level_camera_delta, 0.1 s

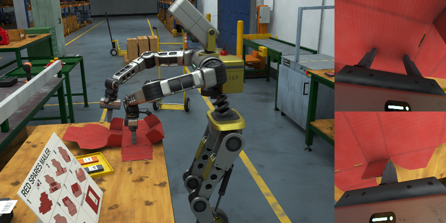R -347 645 1861, -15 99 -2, -98 -15 -10, 0. L -197 700 1709, -1 100 0, 8 0 -100, 75. Base. Camera 1514, -1 31 95, 100 3 0

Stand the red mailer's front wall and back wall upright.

R518486502500500505500 L502514499500501499501 B500500500
